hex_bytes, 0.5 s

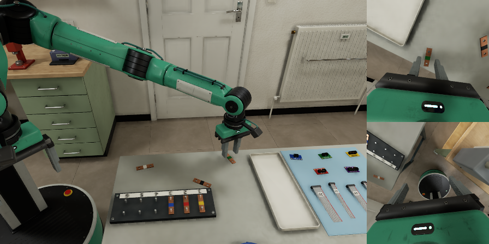R -332 399 344, 0 100 0, -66 0 -75, 110. L 160 589 638, 0 100 0, -91 0 -42, 36. Camera 621, -1 58 81, 100 1 0

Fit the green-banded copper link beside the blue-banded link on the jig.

8007FF80080080080000080A8018D27EF7F97F2CE3
